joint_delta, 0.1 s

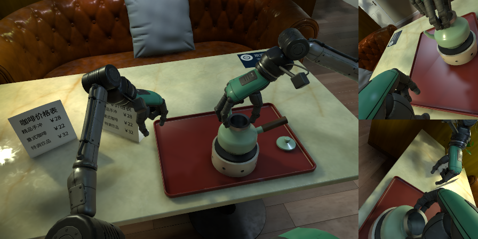R joints 88 26 -60 98 83 -78 -8, 516 35 171, -1 -1 -100, 28 96 -2, 52, tips 15 13 124, 24 79 125, 7 80 125, -10 42 56, -22 42 51. L joints 84 50 -53 78 98 -81 -43, 611 240 139, -2 0 -100, -41 91 1, 25, tips 15 -19 125, 15 -74 126, 6 -44 74, -10 -40 66, -22 -39 59. Torso joints 149. Base. Camera 76 341 651, 70 -23 -67, -35 -94 -4

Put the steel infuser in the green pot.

R500500500500500500500485t500508500i500496500m500496500r500500501l500500500 L500500500500500500500499t500500500i500500500m500500501r500500500l500500500 B500500500
